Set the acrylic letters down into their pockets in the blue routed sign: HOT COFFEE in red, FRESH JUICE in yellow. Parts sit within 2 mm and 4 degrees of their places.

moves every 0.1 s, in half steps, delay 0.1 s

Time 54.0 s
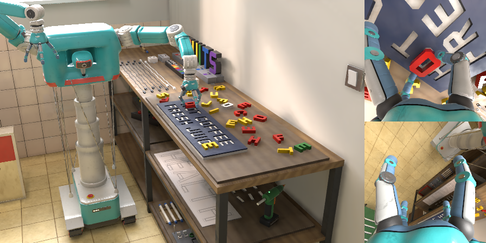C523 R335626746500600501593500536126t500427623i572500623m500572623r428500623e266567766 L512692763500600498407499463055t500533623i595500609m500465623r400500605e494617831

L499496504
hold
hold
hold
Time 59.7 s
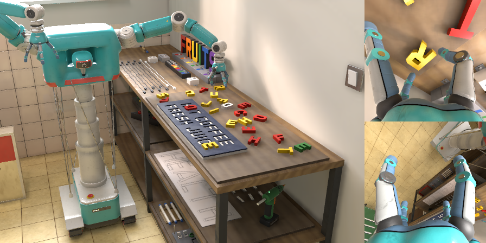C523 R335626746500600501593500536126t500427623i572500623m500572623r428500623e266567766 L554694853500600500407500462069t500541623i596500609m500459624r408500612e497609884

L501520502
L500516500500500500500
L500510500
hold
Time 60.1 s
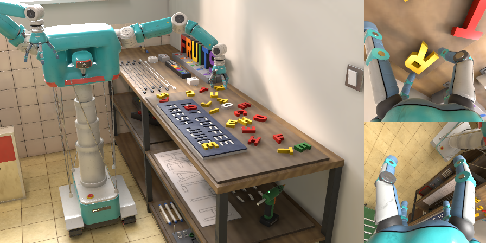C523 R335626746500600501593500536126t500427623i572500623m500572623r428500623e266567766 L555698853500600500407500463069t500541623i596500609m500459624r408500612e497611882

hold
hold
Lt500492500i503500497m500508500r494500494
hold
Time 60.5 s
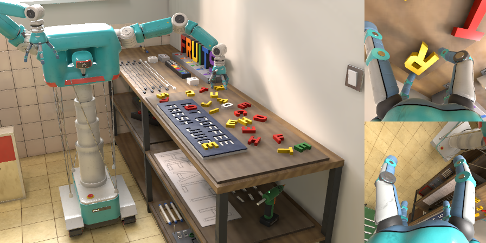C523 R335626746500600501593500536126t500427623i572500623m500572623r428500623e266567766 L555699853500600500407500463068t500541623i596500609m500459624r408500612e497611882

Li503500497
Li503500497m500504499r494500494
Lt500496499m500506499r494500494
Lt500494498m500508498
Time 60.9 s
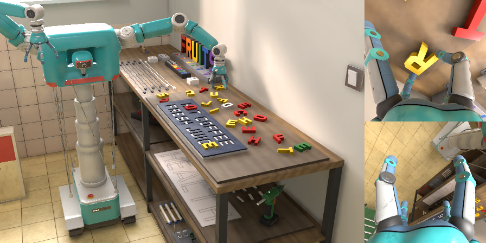C523 R335626746500600501593500536126t500427623i572500623m500572623r428500623e266567766 L555699853500600500407500463057t500535624i598500607m500464624r405500610e497611882

Lt500492498i501500499m500510498r495500495
Lt500492498m500512497
Lt500491498m500514497
Lm500516496
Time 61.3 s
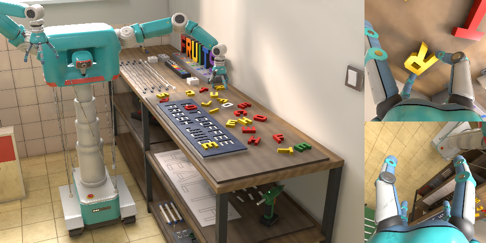C523 R335626746500600501593500536126t500427623i572500623m500572623r428500623e266567766 L555699853500600500407500463056t500534623i599500605m500465623r402500607e497611882

hold
hold
L500492502
L498482501
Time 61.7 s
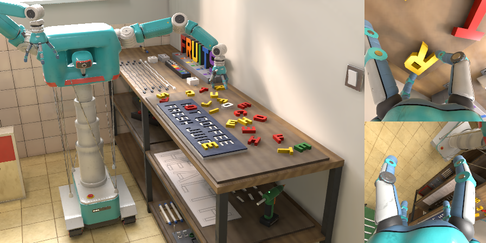C523 R335626746500600501593500536126t500427623i572500623m500572623r428500623e266567766 L555699853500600500407500463055t500534623i599500605m500466623r401500606e497611882

L498468500
L495458495
L482458475
L464466454
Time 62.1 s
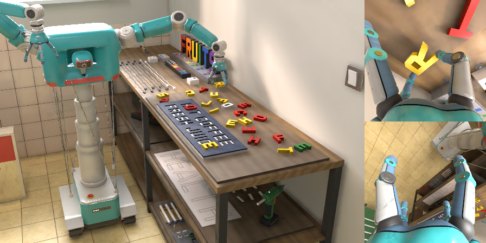C523 R335626746500600501593500536126t500427623i572500623m500572623r428500623e266567766 L554692852500600500407500462055t500534623i599500605m500466623r401500606e496609884

L444478428500502500500
L433490408
L426496401498502500500
L425496398
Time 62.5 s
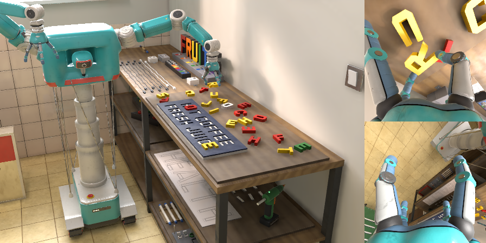C523 R335626746500600501593500536126t500427623i572500623m500572623r428500623e266567766 L542688835501600500407501463055t500534623i599500605m500466623r401500606e496606884

L425496398e509500457
L425496398500502500500e512506447
L427496399e511510441
L426500402e509510434
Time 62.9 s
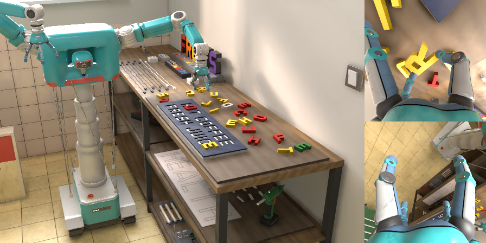C523 R335626746500600501593500536126t500427623i572500623m500572623r428500623e266567766 L526688812501600500406501465055t500534623i599500605m500466623r401500606e498607876

L425496398498502501500
L425496398498502500500
L426496401
L428496401498502500500
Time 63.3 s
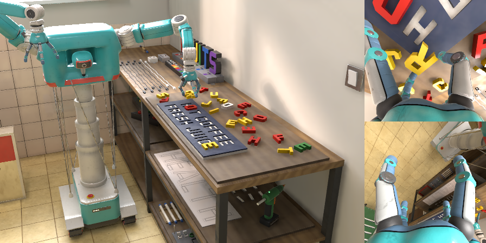C523 R335626746500600501593500536126t500427623i572500623m500572623r428500623e266567766 L510689790501600499406500466055t500534623i599500605m500466623r401500606e499610860

L430498403
L432500410
L445506426
L460514446
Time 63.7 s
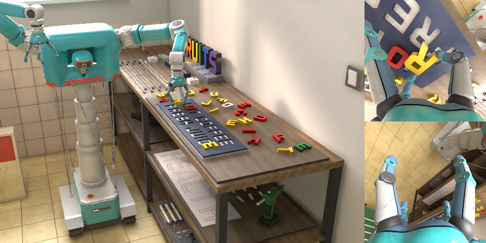C523 R335626746500600501593500536126t500427623i572500623m500572623r428500623e266567766 L495689769501600498406500466055t500534623i599500605m500466623r401500606e497613841

L477516469498502500500
L489510487
L495502497
L498498500
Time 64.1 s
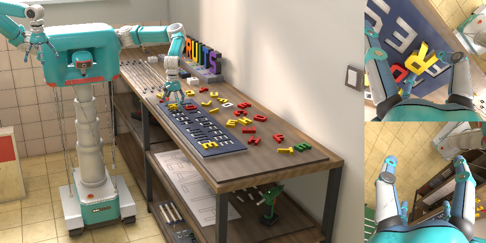C523 R335626746500600501593500536126t500427623i572500623m500572623r428500623e266567766 L491692763501600498406500467055t500534623i599500605m500466623r401500606e494616833

hold
hold
hold
L501500502
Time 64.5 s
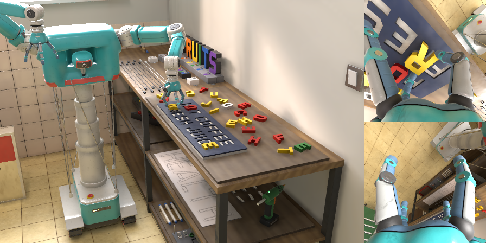C523 R335626746500600501593500536126t500427623i572500623m500572623r428500623e266567766 L491692762501600498406500467055t500534623i599500605m500466623r401500606e494616833

L501504502498500500500
L501506502e500494502
L500504502498498500500e500498500
L498504501e500502500
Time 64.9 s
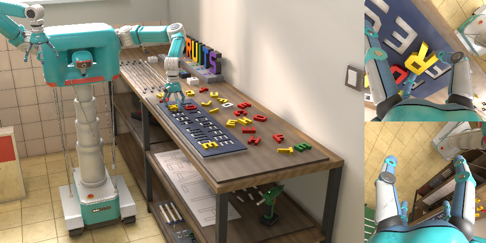C523 R335626746500600501593500536126t500427623i572500623m500572623r428500623e266567766 L491694762501600497406500467055t500534623i599500605m500466623r401500606e494616833

L499506504
L500504502
L500506502
L500506502
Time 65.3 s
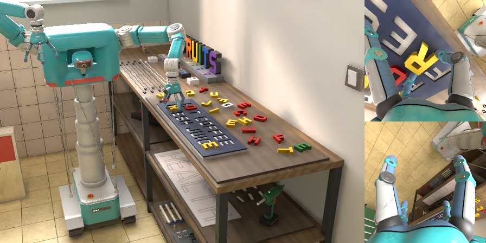C523 R335626746500600501593500536126t500427623i572500623m500572623r428500623e266567766 L491696763501600497406500466055t500534623i599500605m500466623r401500606e494616833

L500502500
hold
Lt500498500m500502500r499500499
L500498502t500497499m500503499
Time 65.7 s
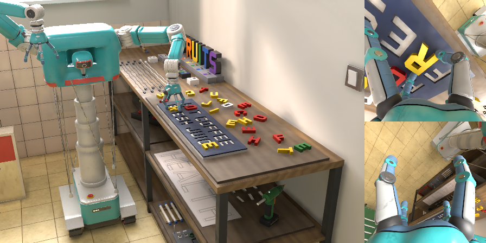C523 R335626746500600501593500536126t500427623i572500623m500572623r428500623e266567766 L491696763501600497406500466056t500535624i599500605m500466623r401500606e494617832

Lt500495499
Lt500495499
Lt500499500m500502500r500500501
Lt500501500m500500501
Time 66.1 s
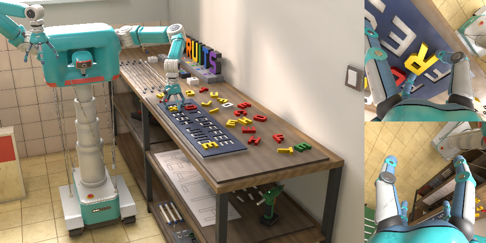C523 R335626746500600501593500536126t500427623i572500623m500572623r428500623e266567766 L491696763501600497406500466057t500534623i599500605m500464623r400500605e494617832

Lt500503500m500498500
Lt500504500m500497500r500500501
L500494502t500505500m500495500r499500500
L500486502i499500501m500494500r501500501
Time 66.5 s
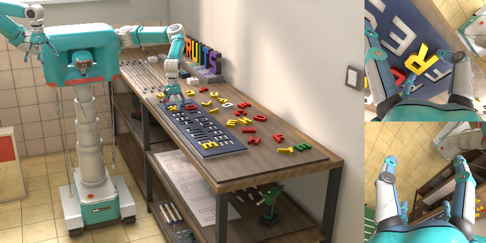C523 R335626746500600501593500536126t500427623i572500623m500572623r428500623e266567766 L491696763501600497406500466062t500538624i599500605m500463623r401500605e494617832

L500476502i498500502m500496500r502500502
L496472509i497500502m500499500r502500502
L489472534500496500500i498500502
L482476563500492500500i499500501
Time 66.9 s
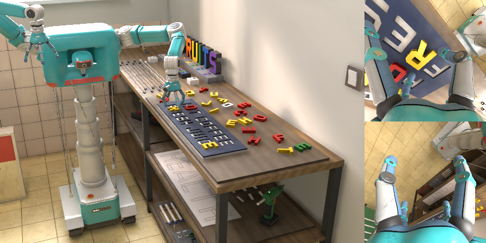C523 R335626745500600501593500536126t500427623i572500623m500572623r428500623e266567766 L490691766501600497406500465069t500541624i597500608m500459623r403500608e495614836

L474484594502486500500r501500501
L466492617504482501500
L463498629503482503500
L462500633503482503500
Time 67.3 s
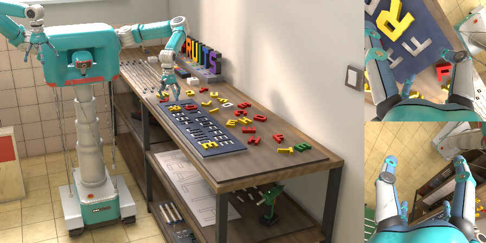C523 R335626746500600501593500536126t500427623i572500623m500572623r428500623e266567766 L484689785502600498410500456068t500541624i597500608m500459623r403500608e498610850

L463500629503482503500
L463502619502484500500
L469510595502486500500
L477516573501490502500
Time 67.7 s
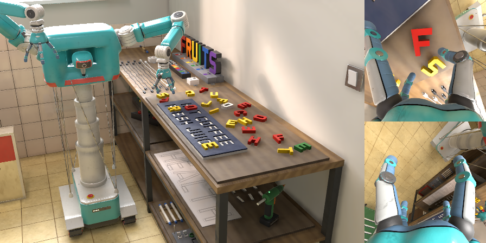C523 R335626746500600501593500536126t500427623i572500623m500572623r428500623e266567766 L476690812501600499417501445068t500541624i597500608m500459623r404500608e498606872

L487516544501494502500
L493510521
L498504508502500500500
hold
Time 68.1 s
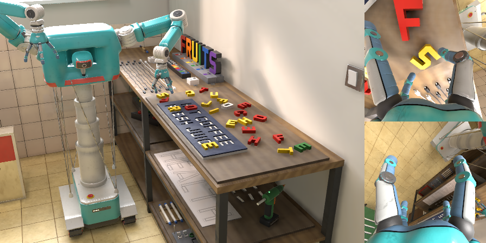C523 R335626746500600501593500536126t500427623i572500623m500572623r428500623e266567766 L473693820500600500419500441068t500541624i597500608m500459623r404500608e497606880

hold
hold
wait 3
L500498498
hold
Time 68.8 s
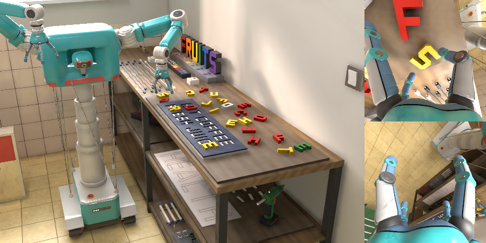C523 R335626746500600501593500536126t500427623i572500623m500572623r428500623e266567766 L474693820500600501419500441068t500541624i597500608m500459623r404500608e497606880

hold
L500498502
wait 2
L500502500
L498508500
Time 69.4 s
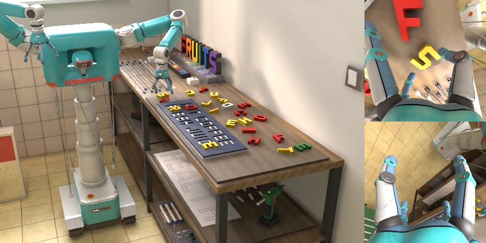C523 R335626746500600501593500536126t500427623i572500623m500572623r428500623e266567766 L474693820500600500419500441068t500541624i597500608m500459623r404500608e497606880

L498516500
L500522500498500500500
L500518500
L500512500
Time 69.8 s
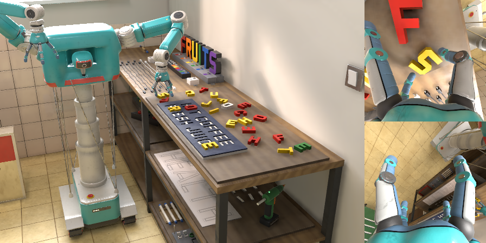C523 R335626746500600501593500536126t500427623i572500623m500572623r428500623e266567766 L474698820500600500419500441068t500541624i597500608m500459623r404500608e497607878

L500504500
hold
hold
Lt500492500i502500498m500508500r498500498
hold
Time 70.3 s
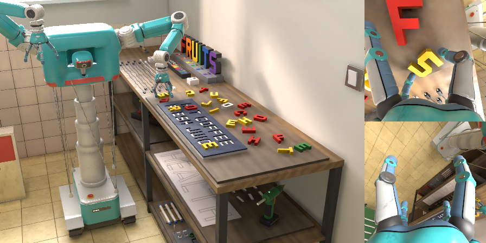C523 R335626746500600501593500536126t500427623i572500623m500572623r428500623e266567766 L474699820500600500419500441068t500541624i597500608m500459623r404500608e498608877

hold
Lt500497499
Lt500496499m500506499
Lt500494498m500508498
Lt500493498m500510497
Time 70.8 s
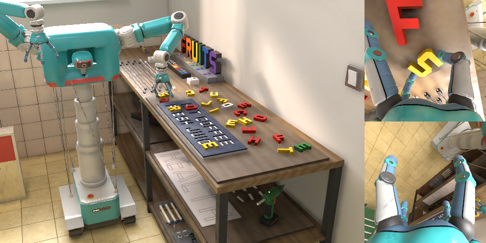C523 R335626746500600501593500536126t500427623i572500623m500572623r428500623e266567766 L474699820500600500419500441057t500535623i598500606m500464624r402500607e498608877

Lt500491497m500512496
Lm500513496
Lt500490497m500514496
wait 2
L500490502
L500478502
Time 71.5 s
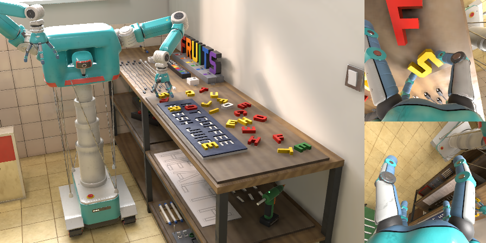C523 R335626746500600501593500536126t500427623i572500623m500572623r428500623e266567766 L474698820500600500419500441055t500534623i599500606m500465623r402500607e498608878

L500462502
L500452502
L498460501
L498472500
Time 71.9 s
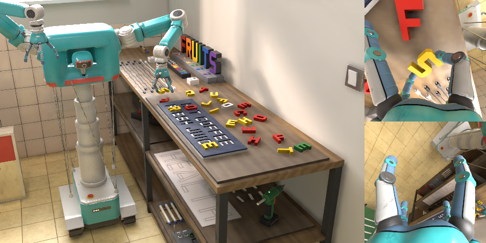C523 R335626746500600501593500536126t500427623i572500623m500572623r428500623e266567766 L474691820500600500419500441055t500534623i599500606m500465623r402500607e496606881

L500486500
hold
hold
hold
L500498502 B509500500
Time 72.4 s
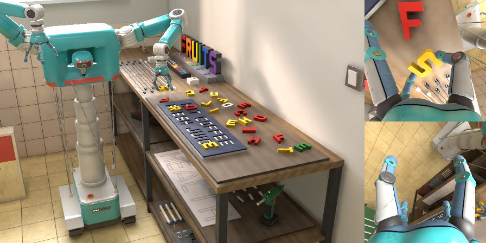C523 R335626746500600501593500536126t500427623i572500623m500572623r428500623e266567766 L474689820500600500419500441055t500534623i599500606m500465623r402500607e496605882

B525500500
B536500500
B539500501
B533500501
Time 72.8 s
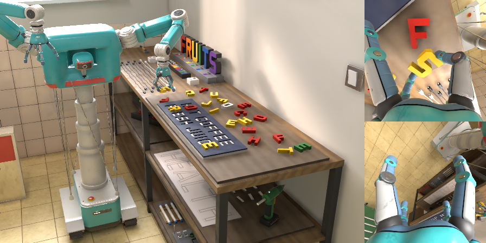C523 R338626737500600501593500536126t500427623i572500623m500572623r428500623e269567757 L477689811500600500419500442055t500534623i599500606m500465623r402500607e499605873

B520500501
hold
hold
hold
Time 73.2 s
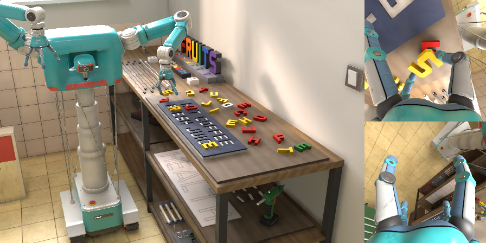C523 R341626728500600501593500536126t500427623i572500623m500572623r428500623e272567749 L480689802500600500419500442055t500534623i599500606m500465623r402500607e502605864

hold
hold
hold
hold
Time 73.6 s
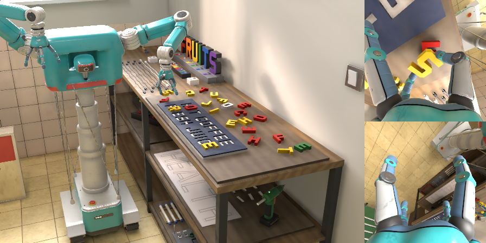C523 R342626728500600501593500536126t500427623i572500623m500572623r428500623e272567748 L480689802500600500419500442055t500534623i599500606m500465623r402500607e503605864

hold
hold
L502498492
L505496479500502500500
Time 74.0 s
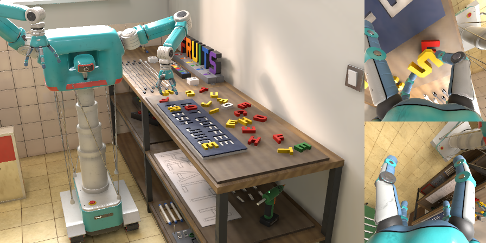C523 R342626728500600501593500536126t500427623i572500623m500572623r428500623e272567748 L480689802500600500419500442055t500534623i599500606m500465623r402500607e502605864

L515496448500506500500
L525496418500510500500
L532498399500510500500
L534496391499510498500
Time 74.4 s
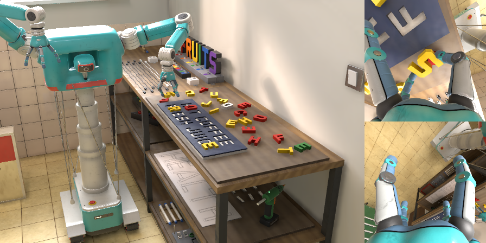C523 R341626728500600501593500536126t500427623i572500623m500572623r428500623e272567748 L484689791500600500417500445055t500534623i599500606m500465623r402500607e505607855

L535496387499512498500e500516403
L534494385498512500500
L534494385498512500500
L535496387499512498500
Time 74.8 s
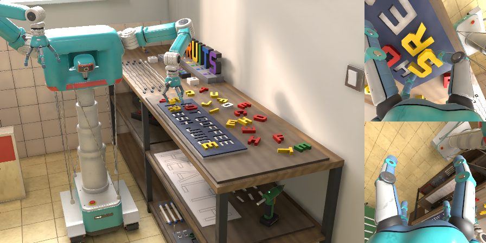C523 R341626728500600501593500536126t500427623i572500623m500572623r428500623e272567748 L491689767500600500412500452055t500534623i599500606m500465623r402500607e505611834

L534496391499512498500
L532498399498510500500
L528506416498508500500
L520514437499506498500
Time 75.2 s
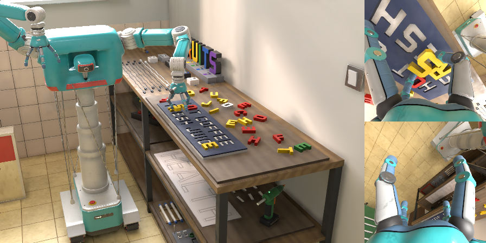C523 R342626728500600501593500536126t500427623i572500623m500572623r428500623e272567748 L499689743500600499408500460055t500534623i599500606m500465623r402500607e500617814

L513514464499504498500
L506508485
L503502497
hold
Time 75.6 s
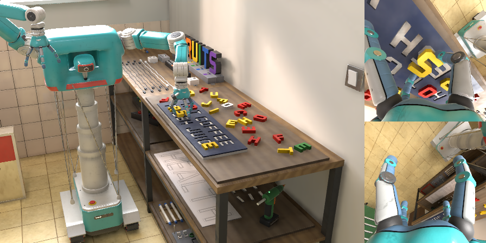C523 R342626728500600501593500536126t500427623i572500623m500572623r428500623e272567748 L502692733500600499407500463055t500534623i599500606m500465623r402500607e495622804

hold
hold
hold
L500502502
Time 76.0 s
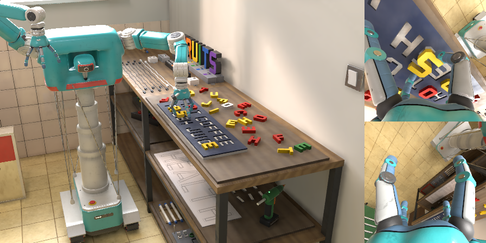C523 R342626728500600501593500536126t500427623i572500623m500572623r428500623e272567748 L502693733501600499407500463055t500534623i599500606m500465623r402500607e495622804

L500506500
L500508500502500500500
L500506500
L500506502
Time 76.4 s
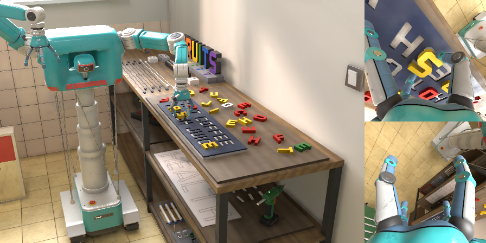C523 R342626728500600501593500536126t500427623i572500623m500572623r428500623e272567748 L502694733501600499407500463055t500534623i599500606m500465623r402500607e495623804

L500504502
L500504502
L500504502
L500504502
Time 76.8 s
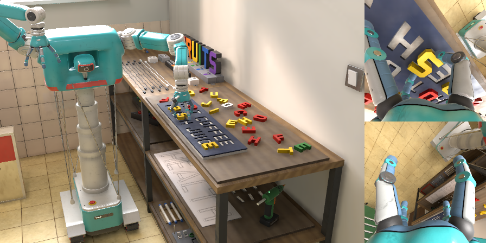C523 R342626728500600501593500536126t500427623i572500623m500572623r428500623e272567748 L502696733500600500407500463055t500534623i599500606m500465623r402500607e495624803

L500506502
hold
hold
L500502502
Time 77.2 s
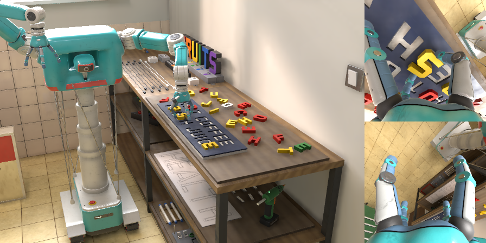C523 R341626728500600501593500536126t500427623i572500623m500572623r428500623e272567748 L502696733501600499407500463055t500534623i599500606m500465623r402500607e495624803

L502494500
L500484502
L500480502
L500482502
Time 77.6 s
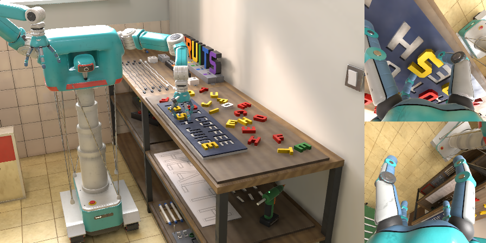C523 R342626728500600501593500536126t500427623i572500623m500572623r428500623e272567748 L502695733500600500407500463055t500534623i599500606m500465623r402500607e495623804

L500486502
hold
hold
hold
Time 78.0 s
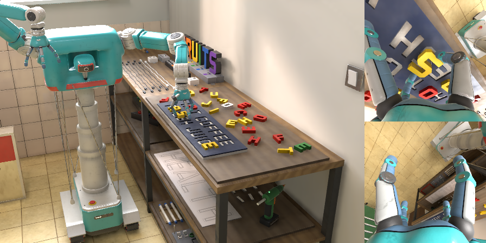C523 R342626728500600501593500536126t500427623i572500623m500572623r428500623e272567748 L502693733500600500407500463055t500534623i599500606m500465623r402500607e495622804

hold
hold
L498498500500502502500
L498500500
L498502501
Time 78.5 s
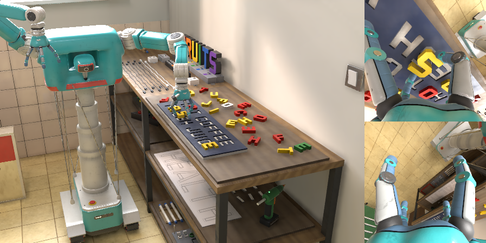C523 R342626728500600501593500536126t500427623i572500623m500572623r428500623e272567748 L502693733500600499407499464055t500534623i599500606m500465623r402500607e495623804

hold
hold
L500498502
hold
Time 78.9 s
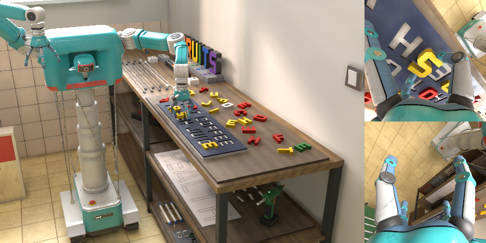C523 R342626728500600501593500536126t500427623i572500623m500572623r428500623e272567748 L502694733500600499407499464055t500534623i599500606m500465623r402500607e495623804

hold
hold
L500498502
hold
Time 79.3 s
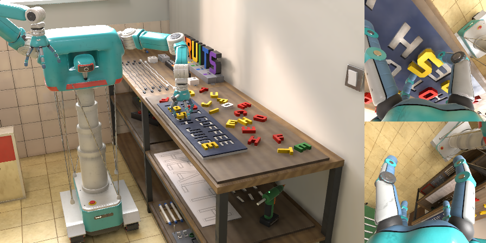C523 R342626728500600501593500536126t500427623i572500623m500572623r428500623e272567748 L502694733500600499407499464055t500534623i599500606m500465623r402500607e495623804

L500500502
L500502502
L500504502
L500504502
